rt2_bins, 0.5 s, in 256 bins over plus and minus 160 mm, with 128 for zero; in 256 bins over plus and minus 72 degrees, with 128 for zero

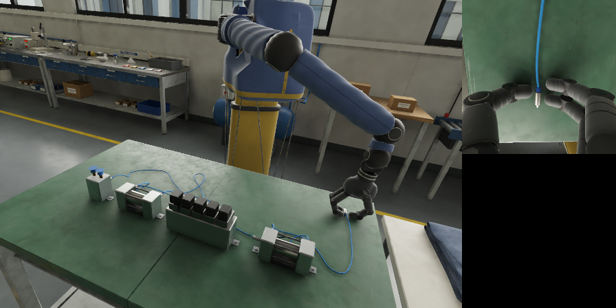R 778 153 854, -5 -11 -99, -40 -91 12, 21, tips 0 -22 158, 15 21 160, -15 21 160. Base. Camera 1444 -451 1473, -87 17 -46, 15 99 8

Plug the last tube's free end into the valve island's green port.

0 128 128 128 128 128 128 236 128 132 128 128 123 128 128 123 128 128 128 128
